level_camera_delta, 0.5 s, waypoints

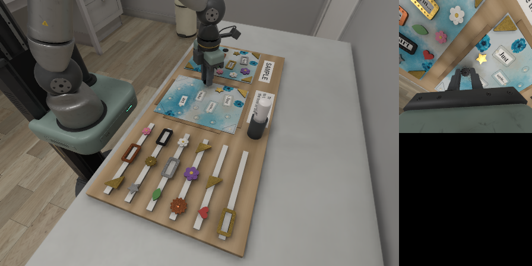R 31 455 599, 0 100 0, 47 0 -88, 23. Camera 503, 1 78 63, 100 -1 0

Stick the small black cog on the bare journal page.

R500513500500500500494
